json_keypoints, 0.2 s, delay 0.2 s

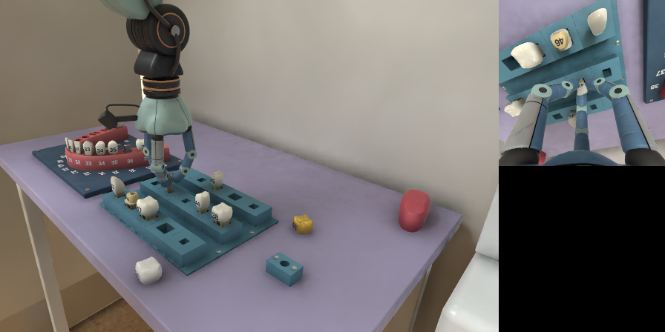R 420 -13 58, 0 0 -100, 79 62 0, 13, tips 0 -14 146, 13 7 147, -13 7 148. Base. Camera 94 -510 335, 68 62 -40, 68 -73 4
{"arm": {"points": [419.5, -12.8, 178.3, 407.1, -22.9, 58.2, 433.1, -2.5, 58.4], "thumb": [0.0, -14.3, 146.3], "index": [12.5, 7.1, 147.2], "middle": [-13.2, 7.1, 147.5]}, "base": [0.0, 0.0, 0.000]}

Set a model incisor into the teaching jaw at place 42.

{"arm": {"points": [415.6, 4.5, 233.3, 407.6, -1.0, 113.3, 424.1, 10.3, 113.4], "thumb": [0.0, -10.9, 144.5], "index": [7.4, 4.6, 145.4], "middle": [-7.4, 3.8, 145.0]}, "base": [-0.1, -0.1, 0.000]}
